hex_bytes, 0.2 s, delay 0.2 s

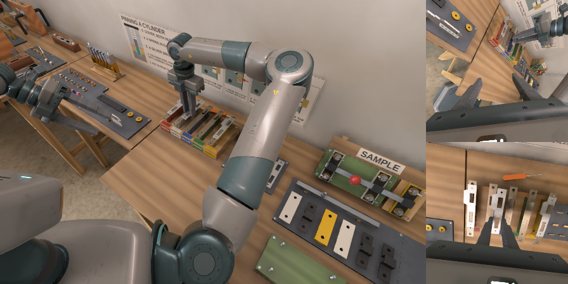R -99 587 631, 0 100 -1, 82 0 -57, 23. L -366 494 474, 70 71 7, 71 -70 6, 88. Base. Camera 1537, -1 78 63, 100 1 0

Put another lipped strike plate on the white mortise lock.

7FF7F183A800800800D928037FA7FD80080080050B800800800
